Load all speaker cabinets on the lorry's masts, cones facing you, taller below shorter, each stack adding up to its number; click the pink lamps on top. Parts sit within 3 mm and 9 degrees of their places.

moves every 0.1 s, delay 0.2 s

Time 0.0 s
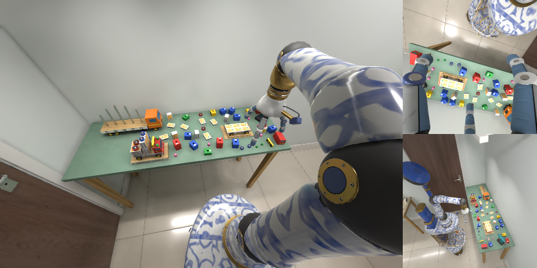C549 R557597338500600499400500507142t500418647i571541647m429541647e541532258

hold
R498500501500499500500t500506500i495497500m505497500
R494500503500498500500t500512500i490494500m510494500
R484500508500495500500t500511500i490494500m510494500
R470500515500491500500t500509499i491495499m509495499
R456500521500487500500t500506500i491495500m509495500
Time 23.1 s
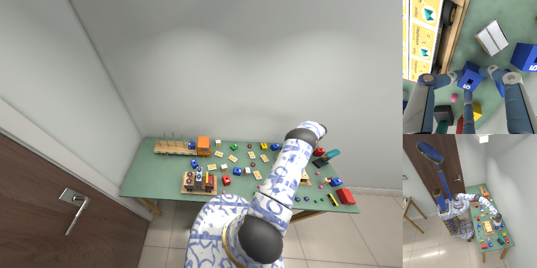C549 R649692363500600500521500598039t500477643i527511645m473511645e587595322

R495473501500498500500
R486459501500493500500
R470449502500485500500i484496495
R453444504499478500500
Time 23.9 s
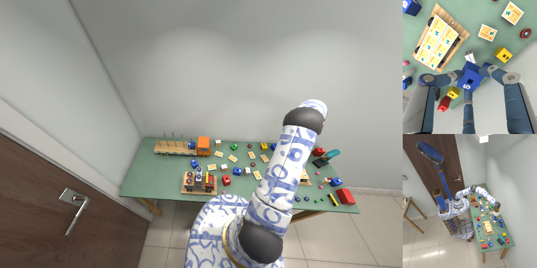C549 R627660366501600501485499599039t500477644i527511645m473511645e572569317

R432452506499467501500
R433464506499467501500
R431479506499466500500
R431490506499466500500
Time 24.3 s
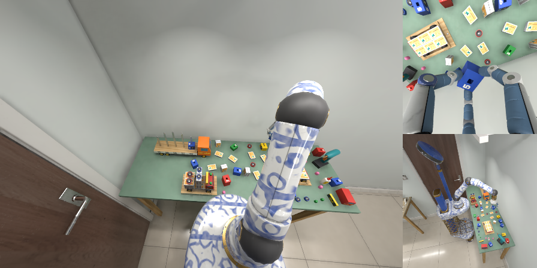C549 R599639369501600501440500580039t500477644i527511645m473511645e555551307

R432496506499467501500
R433499507499467501500
R433500507499467500500
R433500506500467500500
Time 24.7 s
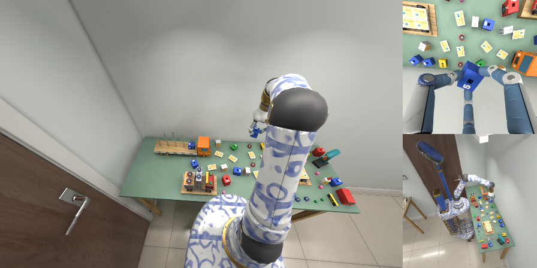C549 R570635371500600500410500543039t500477644i527511645m473511645e545544299

R433500506500467501500m516497495
R433500505500468501500
R433500506500468501500e481504505
R433499506500468500500
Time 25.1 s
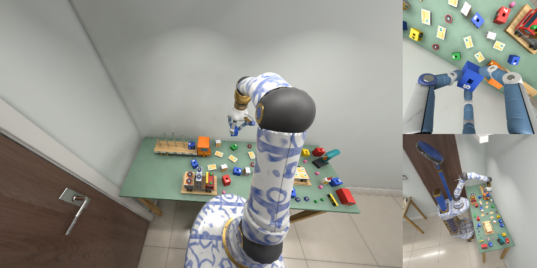C549 R542635374501600500400501495039t500477644i527511645m473512645e538543298

R433500506500467500500i483497495
R434500506500467501500
R434500506500468501500i483497494
R434500506500468501500t500503499i483496494
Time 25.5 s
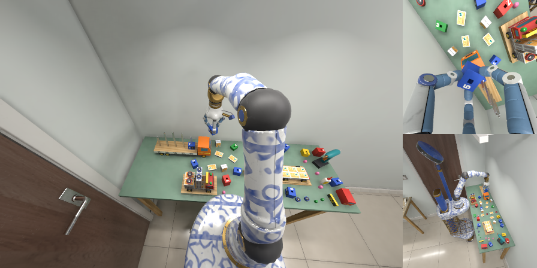C549 R513635377501600500414501449039t500477644i527512646m473512645e530545301

R433500505500467500500
R433500505500467500500
R434500506501468501500m517497494
R439500506501471501500
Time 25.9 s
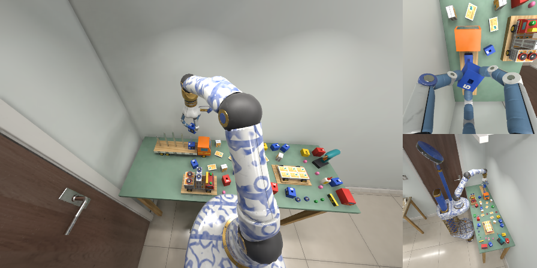C549 R485634379501600499448500415039t500477644i527512646m473512646e521552308

R448500504500475501500
R462500503500481501500
R480501502501489501500
R492502501
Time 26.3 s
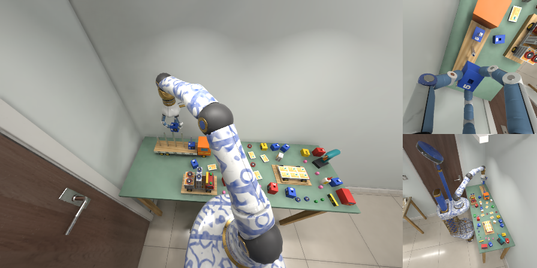C549 R461635382501600499486499401039t500477644i527512646m473512646e509565316

R498505500
R500507500500500500500
R501505500
hold
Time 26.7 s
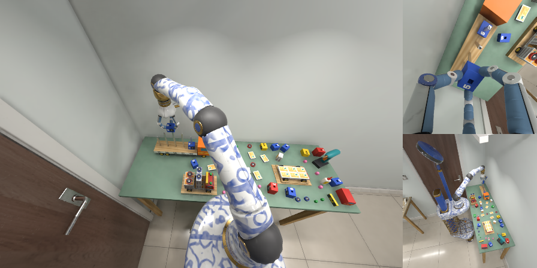C549 R457636382500600500493500400039t500477644i527512646m473512646e506568317

hold
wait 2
R500500501499500500500i482497494
R501502503497501500500
R501503504495501500500
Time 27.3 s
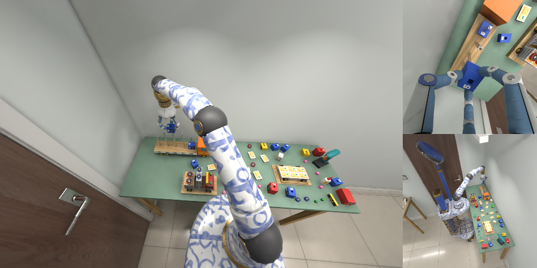C549 R457637382500600500493500400039t500477644i527512646m473512646e506569317

R501504504495501500500
R501505502
R501505500
R501505499
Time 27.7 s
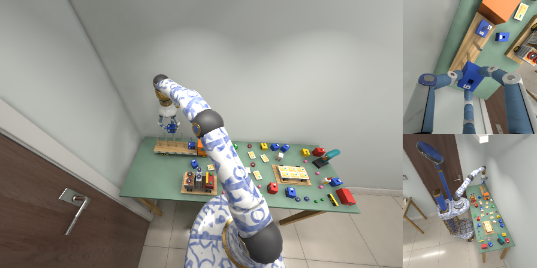C549 R457639383500600494491494401039t500477644i527512646m473512646e504574321

R500505500
R500505500t500502499m517498494
R500505500
R500505500
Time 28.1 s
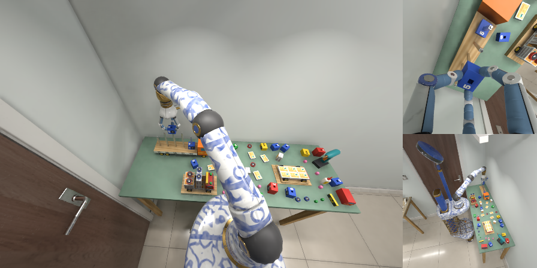C549 R457641383500600494491494401039t500477644i527512646m473512646e504575321

R500504500
hold
hold
R500500500
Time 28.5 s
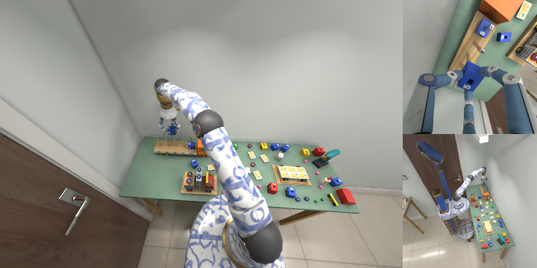C549 R457643383500600494491494401039t500477644i527512646m473512645e504575321

R500503500
R500507500
R501518500
R501530500
R500539500
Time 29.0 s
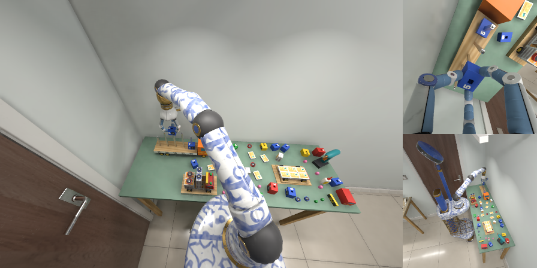C549 R457644384500600494491494401039t500477644i527512646m473512645e504575321

R500543500i487496495m512497496e496510504
R500541500t500501500i495499499m505499499
R500535500t500499500i501500500m499500500
R501523500t500498500i501501500m499501500
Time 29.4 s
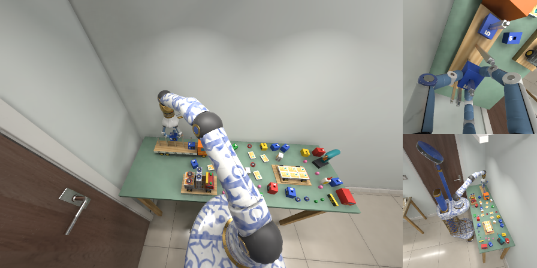C549 R457660383500600494491494401039t500477644i527512646m473512645e504579323

R501512500t500499500i499500500m501500500
R500504500i499500500m501500500
R500501500t500497500i503502500m498502500
Rt500491501i505505500m495505500
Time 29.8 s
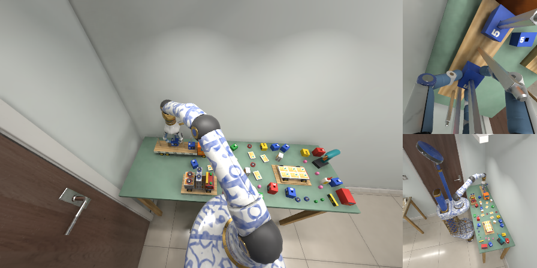C549 R457671383500600494491494401043t500475644i529513646m471513646e503583325

Rt500490502i504506500m495506500
Rt500492502i501504500m498504500
Rm501501501
Rt500498501
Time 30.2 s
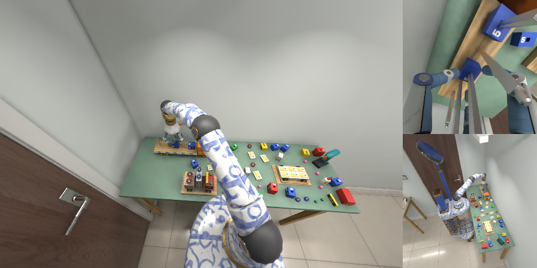C549 R457671383500600494491494401054t500468645i533517646m467517646e503583325

Rm501500500
hold
Rt500499500
R500499500
R500496500
R500490500
R500476500
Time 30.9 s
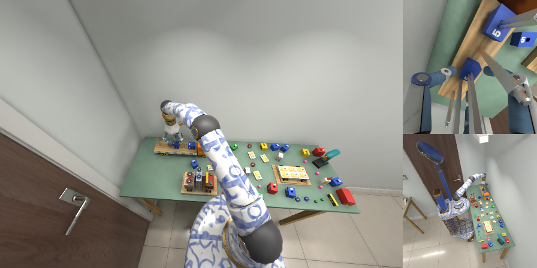C549 R457671383500600494491494401058t500463647i533519646m468518646e503583325

R500462500
R501451499
R503448498500502500500
R509456497500510500500
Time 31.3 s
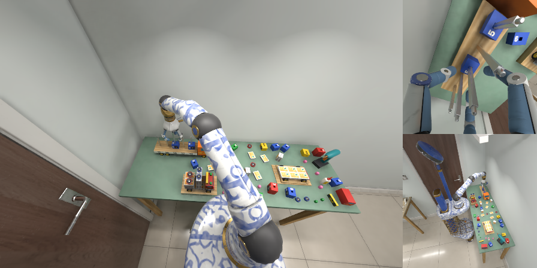C549 R457662384500600494491494401058t500463646i533519646m468518646e504579323

R517469495500518500500t500499500i501501500m499501500
R527484493500528500500
R535494491500535500500
R539498491500539500500
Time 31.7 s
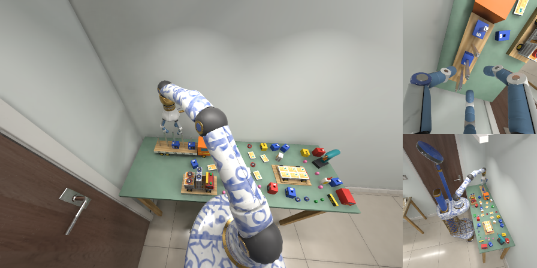C549 R461643382499600495478495403059t500463646i533519646m468518646e508570319

R539499491499540500500
R539500491499541500500
R539500492500541500500e511480481
R538499492500540499500
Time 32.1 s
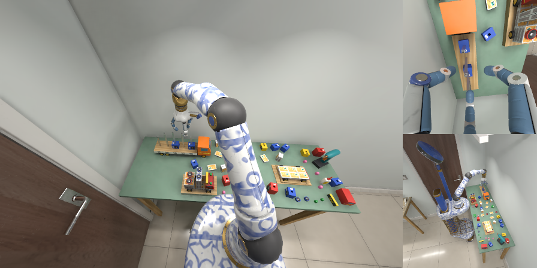C549 R476642378496600496430495429060t500462646i533519646m467519646e516557312

R538499492499540499500
R539500493499540499500
R540500494500541500500
R539500493500541500500
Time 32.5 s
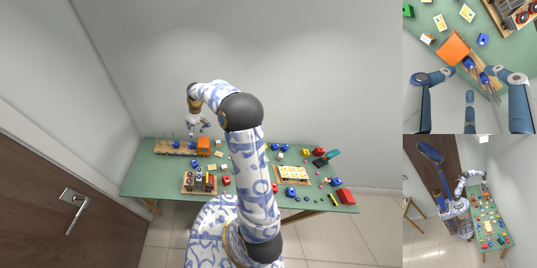C549 R493642375495600499402495481060t500462646i533519646m467519646e521549304

R539499494499541499500
R538499495499540499500
R538500495499540499500
R539500496500540499500
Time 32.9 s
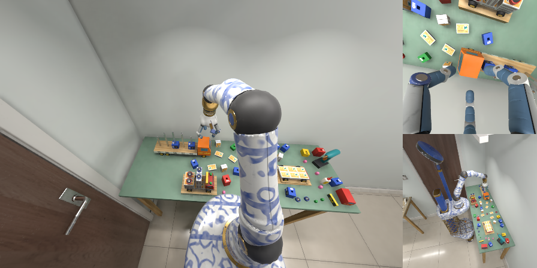C549 R509642372496600502409495541060t500462646i533519646m467519646e525545299

R539500497500540499500
R539500497499540500500
R539499497499541500500e501499499
R539500497499541500500
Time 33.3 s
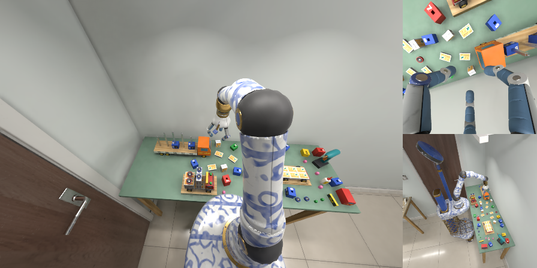C549 R526642370498600503447496585060t500462646i533519646m467519646e528543296

R538500498500540499500
R539500499500540499500
R539500499500541500500
R539500499499541500500
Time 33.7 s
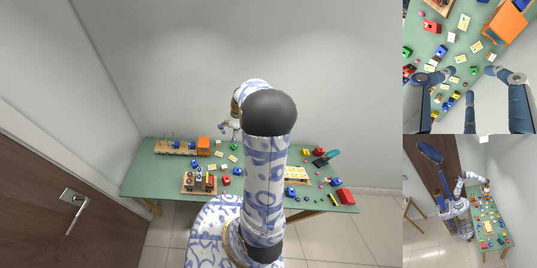C549 R543642369500600503505497600060t500462646i533519646m467519646e529543296

R539500500499541500500
R538500501500540500500
R538499501500540500500
R539499501500540500500
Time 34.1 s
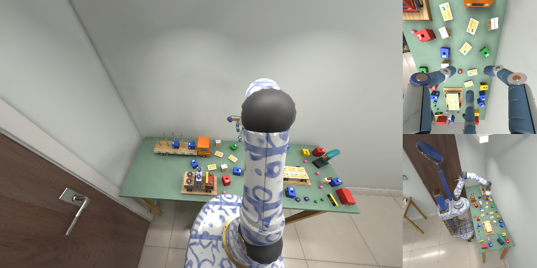C549 R559642369501600501561498579060t500462646i533519646m467519646e531545299

R540500501500540500500
R539500502500540500500e505514519
R538500502500540500500
R538500503500540500500
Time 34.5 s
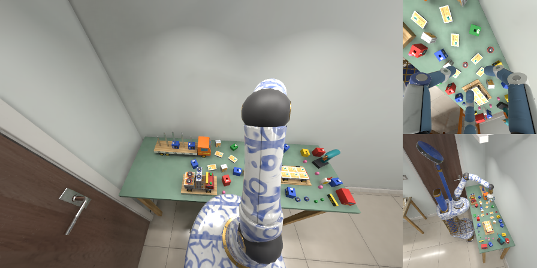C549 R576642369501600500595499531060t500462646i533519646m467519646e534548305

R539500503500541500500
R540500504500541500500
R539500504501540500500
R539500504501540500500
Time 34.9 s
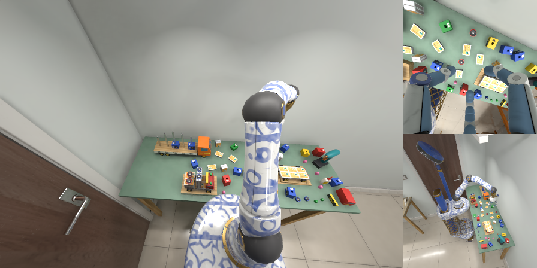C549 R592642370500600499596499471060t500462646i533519646m467519646e538555314

R540501505501541500500
R539505506501541500500
R538510506501540500500
R535521505501536500500
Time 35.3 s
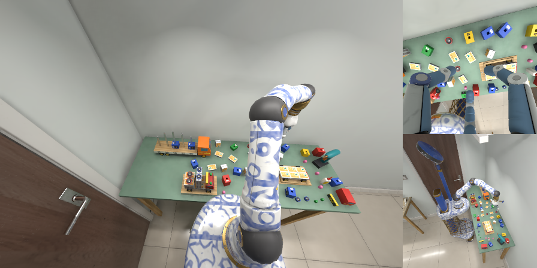C549 R609642372500600499563500422060t500462646i533519646m467519646e547564322

R530529505500531500500
R520526504500521499500
R510517502501511499500
R504507500
